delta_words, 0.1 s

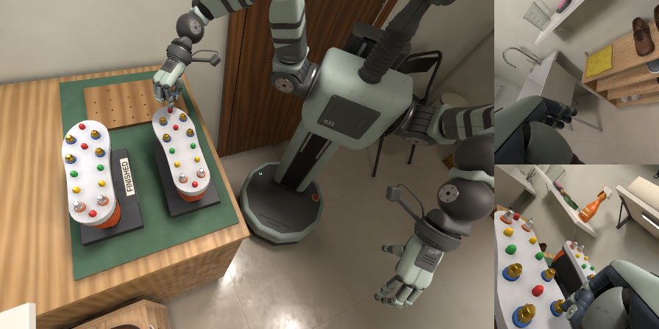R -132 517 488, -4 95 -31, -48 -29 -83, 0, tips 18 36 68, 15 38 104, 5 37 63, -9 34 56. L 350 487 76, 0 100 0, 38 0 92, 81, tips 13 10 103, 18 -89 104, 3 -89 105, -11 -90 102. Base. Camera 737, 13 84 52, 99 -15 0

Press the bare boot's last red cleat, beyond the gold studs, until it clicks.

R left 9 down 8 away 19 tipaway 0t501501501i500501501m501500500r500500500 L away 1 tipaway 0 B500500500
